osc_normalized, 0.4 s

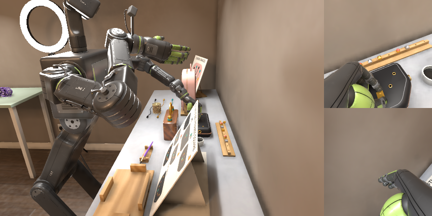R 411 -20 509, 45 89 -2, 82 -43 -38, 96, tips 15 -12 123, 21 106 124, 4 106 125, -13 107 122, -28 104 102. L 492 280 72, 1 -38 -92, -100 -1 -1, 4, tips 17 -33 124, 16 -58 125, 6 -45 62, -10 -43 56, -22 -42 51. Base. Camera 476 -870 577, -14 93 -35, 99 13 -5

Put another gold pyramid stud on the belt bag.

[0.003, -0.002, -0.001, 0.000, 0.000, 0.000, -1.00, 0.000, 0.000, 0.000, 0.000, 0.000, 0.000, 0.000, 0.000, 0.000, 0.000, 0.000, 0.000, 0.000, 0.000, 0.000, 0.001, 0.000, -0.006, 0.000, 0.000, 0.000, 1.00, 0.000, 0.000, 0.000, 0.000, 0.000, 0.000, 0.000, 0.000, 0.000, 0.000, 0.000, 0.000, 0.000, 0.000, 0.000, 0.000, 0.000, 0.000]
